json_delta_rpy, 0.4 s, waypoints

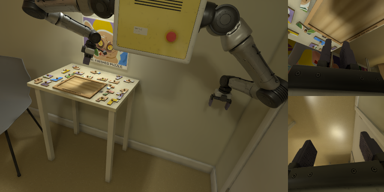R 325 -442 807, 0 0 -100, 0 -100 0, 94. L 290 462 926, -14 24 -96, -89 -47 1, 22. Base. Camera -719 -86 1340, 87 11 -49, 21 -97 14

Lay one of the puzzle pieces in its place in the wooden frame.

{"right": {"position": {"x": 0.1, "y": -0.3, "z": -0.1}}, "left": {"position": {"x": 69.3, "y": 72.3, "z": -60.3}, "rotation": {"roll": -7.7, "pitch": -4.4, "yaw": -27.6}}, "base": {"forward": 0.2, "left": -0.1, "turn_left": -0.1}}
